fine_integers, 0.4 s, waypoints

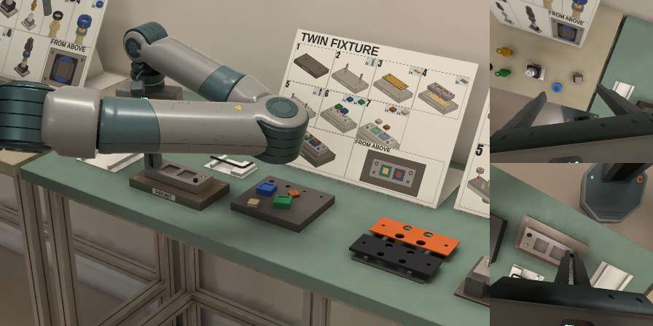R 377 -360 56, 0 0 -100, 11 99 0, 8. L 672 37 284, 0 0 -100, 0 -100 0, 128. Camera -1098 -820 817, 88 16 -45, 17 -98 -1
37702,-36049,5643,-1744,-31349,-41,836,67183,3666,28355,-31394,1,25,12800

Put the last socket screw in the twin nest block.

37703,-36042,5439,-17646,-25901,64,0,67227,3714,28380,-31404,-1,11,12800
